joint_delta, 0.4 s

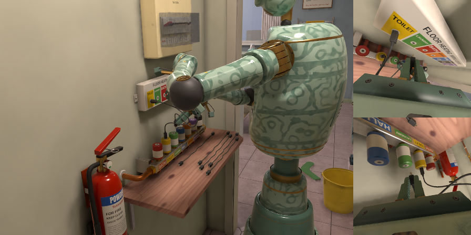R joints 37 12 -59 107 40 -72 42, 454 94 193, 52 60 -61, -74 67 1, 12. L joints 72 60 -70 132 74 -68 -72, 460 147 327, 58 -45 -68, 2 -82 57, 12. Torso joints 428. Base. Camera -127 1197 615, 45 -84 -31, -89 -46 -4

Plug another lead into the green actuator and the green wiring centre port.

R504497504471483535485488 L478504502476475547457489 B500500500
